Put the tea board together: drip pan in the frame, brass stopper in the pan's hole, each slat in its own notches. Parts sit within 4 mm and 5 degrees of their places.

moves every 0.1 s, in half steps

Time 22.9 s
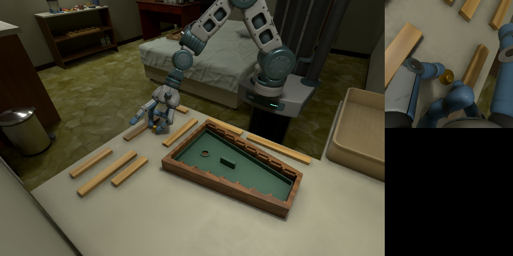C539 R459620404459582460430500571023t500480658i607500651m500522658r523500598e534514437

hold
Rm500494500
Rm500494500
Rt500501500m500494500
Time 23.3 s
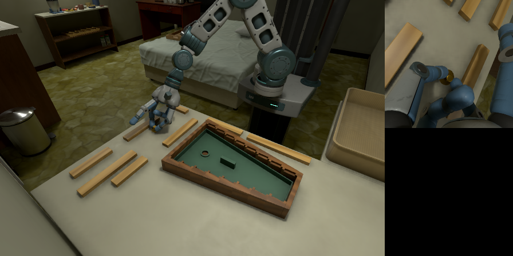C539 R459620404459582460430500571012t500485658i607500651m500516658r523500598e534514437

Rm500494500
Rt500502499m500494500
Rt500504498
R500500500t500505498m500493499
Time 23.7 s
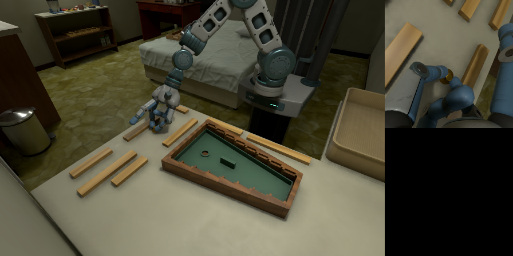C539 R459619404459582460430500571010t500485658i607500651m500514660r523500598e534514437

Rt500506497m500491497
Rt500507496m500487494
Rt500508496
R500498500
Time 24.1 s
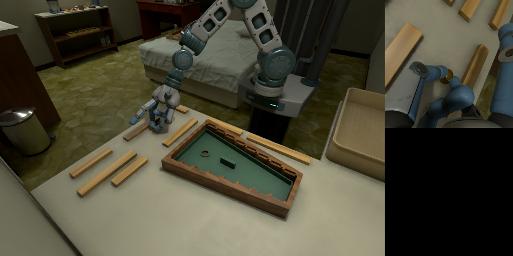C539 R459619404459582460430500571009t500485658i607500651m500513660r523500598e534514437

R502482498
R510462492502498500500
R532448478503496503500
R553446463505494505500
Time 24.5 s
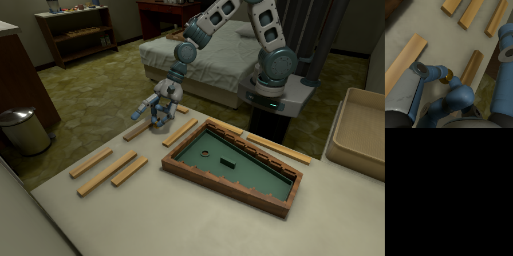C539 R464611401459582460428498570009t500485658i607500651m500513660r523500598e540511435

R571458450505494505500
R578474446505494505500
R581482442505494505500
R583486441505492505500
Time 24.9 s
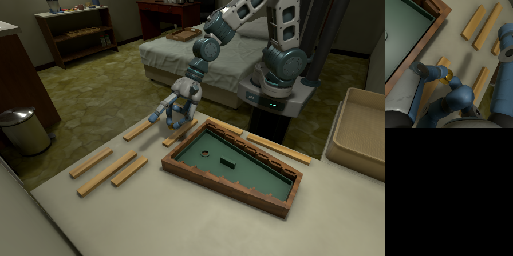C539 R480605389457582461425492566009t500485658i607500651m500513660r523500598e558506431

R583486441505492505500
R583488441505494505500
R583496441505494505500
R580506444507492506500
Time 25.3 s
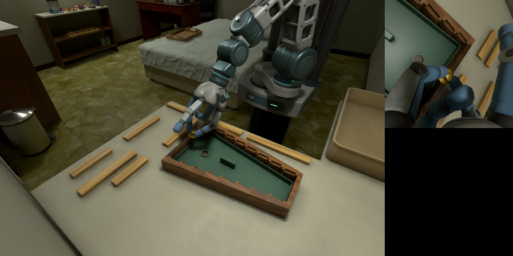C539 R498604376456581462422486562009t500485658i607500651m500513660r523500598e574504428

R563526457505494505500
R543544471503496505500
R522548484
R508536494
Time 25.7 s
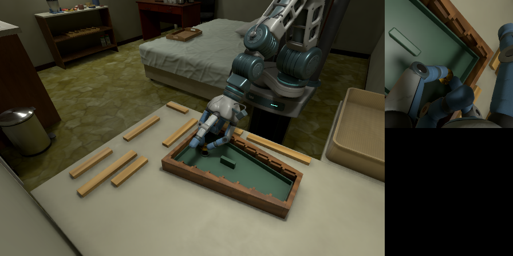C539 R506612371454581463421483559009t500485658i607500651m500513660r523500598e575505423

R502520498500498500500
hold
hold
hold
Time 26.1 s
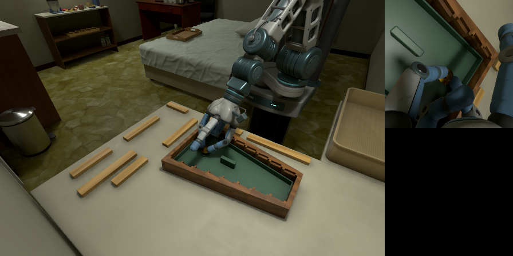C539 R506614371455581463421483559009t500485658i607500651m500513660r523500598e574506422

R498504502
R500508502
R500508500
R500506500
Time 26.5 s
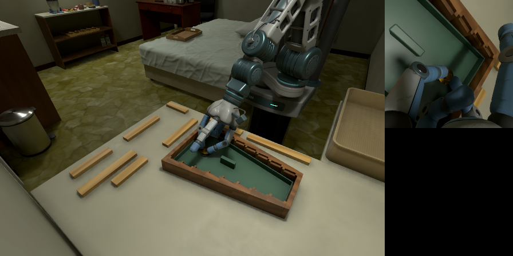C539 R506615371455581463421483559009t500485658i607500651m500513660r523500598e573506422

R502504498
R505502497
R503502497
R498504500498502498500
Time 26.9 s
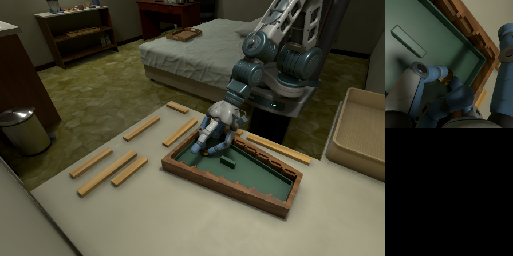C539 R507616370455581463421483559009t500485658i607500651m500513660r523500598e572507421

R495506503494502492500t500503499m500497497
R495506505490500488500t500504498
R495502505492498490500t500506498
R498500502t500507497m500493496
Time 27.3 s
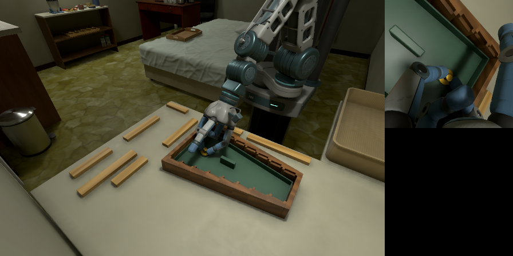C539 R506617371460582458420491560010t500485658i607500651m500514659r523500598e569507422

Rt500508497m500488494
Rt500508496m500487493
Rt500490499m500506500
Rt500492498
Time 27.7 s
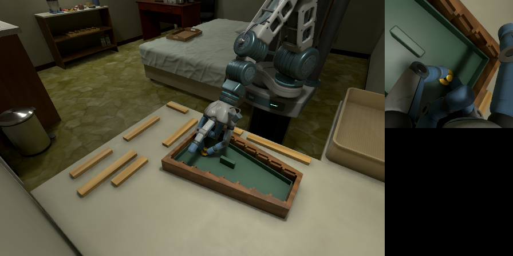C539 R506617371460582458420491559013t500483657i607500651m500515659r523500598e568507422

Rt500492498m500506500
Rt500492500m500506500
Rt500496501m500505499
Rt500498501
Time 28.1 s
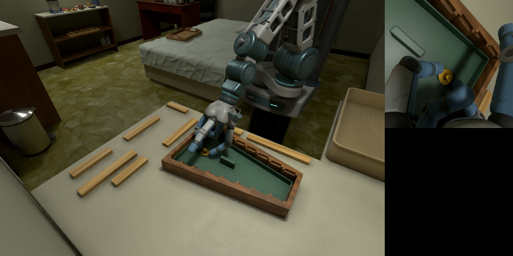C539 R506617371460582458420491559029t500474657i607500651m500522658r523500598e568507422

Rt500501501
hold
hold
hold
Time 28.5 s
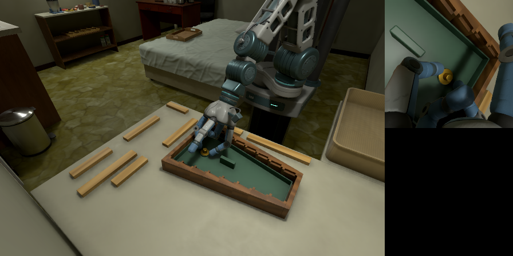C539 R506617371460582458420491559030t500475657i607500651m500524658r523500598e568507422

R503486503500496498500
R508470502500490498500
R518464504498480500500e528492523
R530468505498470498500e529494525
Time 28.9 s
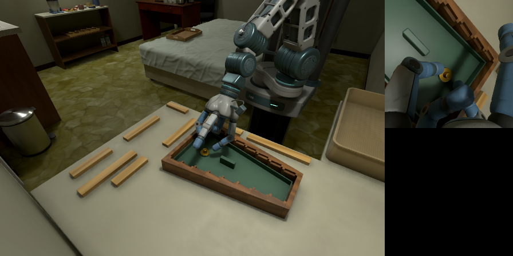C539 R509611371466582454414492551030t500475657i607500651m500524658r523500598e572505426

R541474507500464498500e523494524
R545482508500462498500e518496518
R549490509501462496500e513498513
R551494509501462496500e508500510
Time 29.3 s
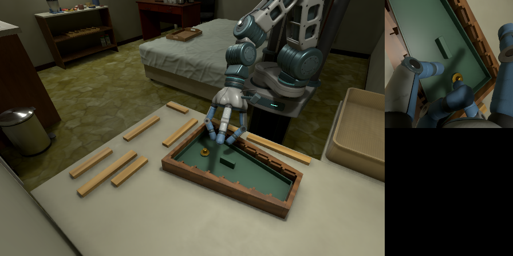C539 R520608373481583447403493525030t500475657i607500651m500524658r523500598e577504430

R549500509498464498500e502500509
R549502509498464498500e500500508
R552502508501462496500e499502506
R552502508503462497500e499504504
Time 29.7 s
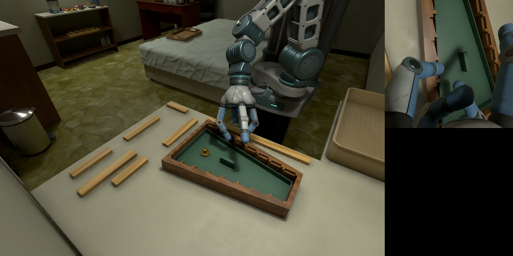C539 R531608375497583444400495497030t500475657i607500651m500524658r523500598e578505431

R552502508501462496500
R552500508501464496500
R549502509502464498500
R552502508502464498500
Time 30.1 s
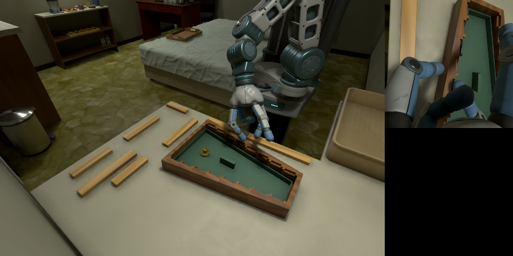C539 R543608377513583446405496470030t500475657i607500651m500524658r523500598e578505432

R552500508501462496500
R552500508501462496500
R550504507502464498500
R552506506502464498500
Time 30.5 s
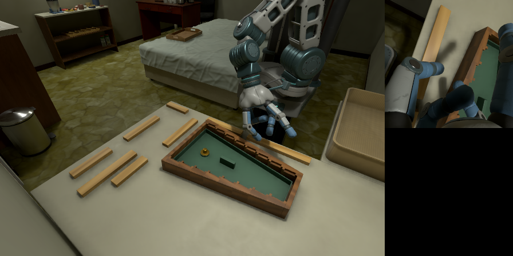C539 R554609378529583453416498445030t500475657i607500651m500524658r523500598e578505431

R552510504502462498500
R549516503502464498500
R538524502502468498500
R529528500502472498500
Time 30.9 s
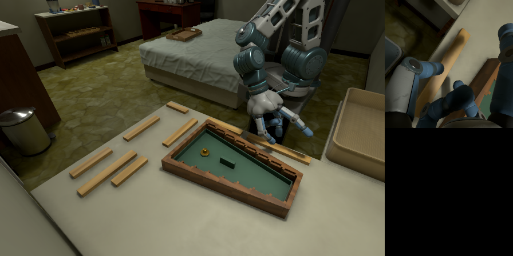C539 R564613379540584463433499426030t500475657i607500651m500524658r523500598e576506429

R517526498502478498500
R511520498500486498500
R504512499500494500500
hold
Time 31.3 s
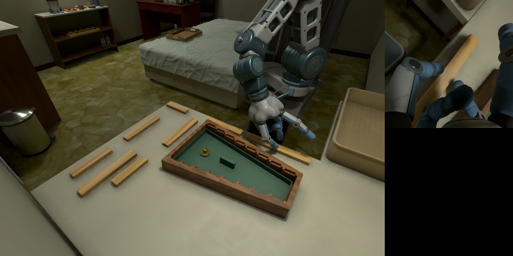C539 R566616379544584467440500420030t500475657i607500651m500524658r524500598e572508426

hold
hold
R501512496
R502524492
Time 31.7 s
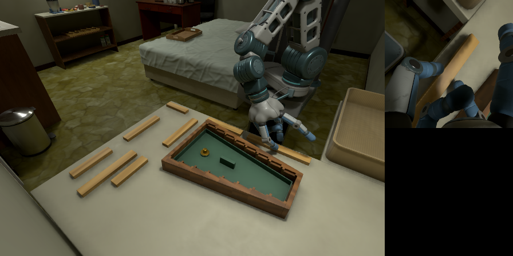C539 R567618378544584467440500420030t500475657i607500651m500524658r523500598e572508426

R501526494
R500522500
R500512502
hold
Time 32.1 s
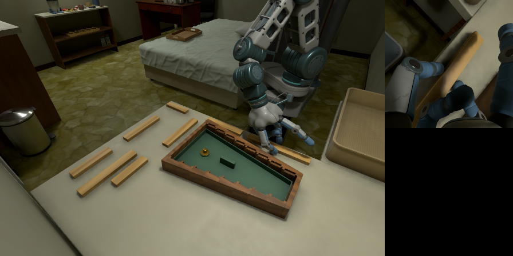C539 R567622378544584467440500420029t500475657i607500651m500524658r523500598e569510424

Rm500501499
R500502500t500501500
Rm500502499
R500500500m500501500
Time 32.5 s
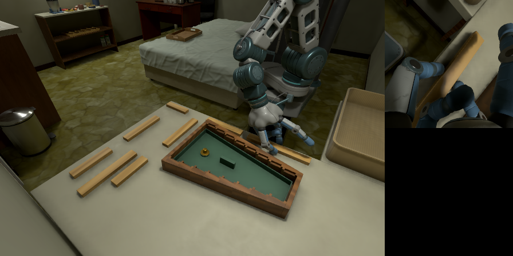C539 R567622378544584467440500420030t500476657i607500651m500525657r523500598e569510424

R498496500t500501501
Rt500500501m500499501
hold
hold
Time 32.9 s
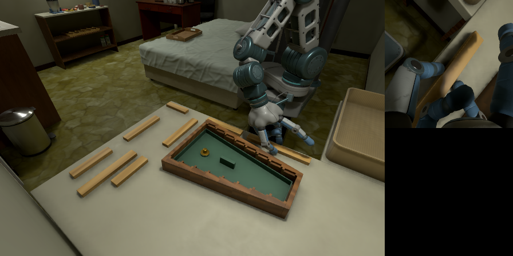C539 R567621378544584467440500420029t500476658i607500651m500524658r523500598e569510424

Rt500500499
hold
R502500500
R502502502
